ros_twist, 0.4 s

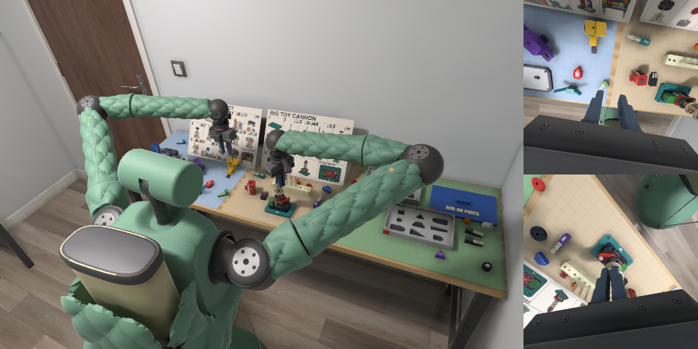R 550 -160 159, 1 0 -100, -82 57 -1, 5. L 637 122 212, 0 0 -100, -16 -99 0, 27. Camera -435 -554 1058, 71 34 -62, 36 -93 -10

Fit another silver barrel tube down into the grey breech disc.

right_twist: {linear: {x: 0.000, y: 0.001, z: -0.013}, angular: {x: 0.00, y: 0.00, z: 0.00}}
right_gripper: {position: 0.000}
left_twist: {linear: {x: 0.000, y: 0.000, z: 0.000}, angular: {x: 0.00, y: 0.00, z: 0.00}}
left_gripper: {position: 0.027}
